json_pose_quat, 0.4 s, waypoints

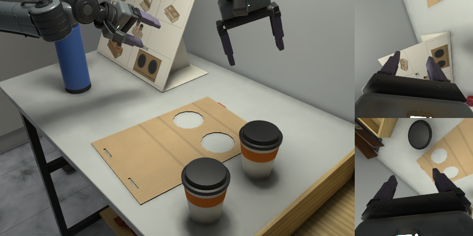R 446 -345 261, 21 -20 -96, -70 65 -29, 94. L 446 13 211, 84 -11 -53, -39 56 -73, 70. Base. Camera -164 -744 579, 57 60 -56, 71 -70 -3
{"right": {"position": [0.446, -0.345, 0.261], "rotation": [0.056, -0.396, 0.907, -0.135], "gripper": 0.094}, "left": {"position": [0.446, 0.013, 0.211], "rotation": [0.401, -0.386, 0.786, -0.270], "gripper": 0.070}, "base": [0.000, 0.000, 0.000]}

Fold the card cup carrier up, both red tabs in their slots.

{"right": {"position": [0.463, -0.300, 0.211], "rotation": [0.043, -0.464, 0.879, -0.100]}, "left": {"position": [0.380, -0.019, 0.165], "rotation": [0.207, -0.486, 0.789, -0.312]}}
